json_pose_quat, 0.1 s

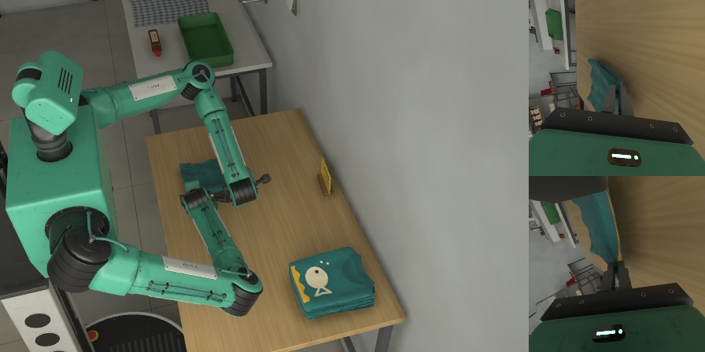R 369 269 54, 1 79 -62, -1 -62 -79, 7. L 505 271 54, 1 78 -62, 0 -62 -78, 7. Base. Camera 265 -1108 1438, 18 70 -69, 96 -27 -3
{"right": {"position": [0.369, 0.269, 0.054], "rotation": [0.437, -0.900, 0.007, -0.001], "gripper": 0.007}, "left": {"position": [0.505, 0.271, 0.054], "rotation": [0.436, -0.900, 0.002, -0.003], "gripper": 0.007}, "base": [0.000, 0.000, 0.000]}

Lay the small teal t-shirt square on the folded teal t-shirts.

{"right": {"position": [0.369, 0.270, 0.076], "rotation": [0.412, -0.911, 0.003, 0.001], "gripper": 0.006}, "left": {"position": [0.505, 0.272, 0.077], "rotation": [0.411, -0.912, 0.002, -0.004], "gripper": 0.005}}
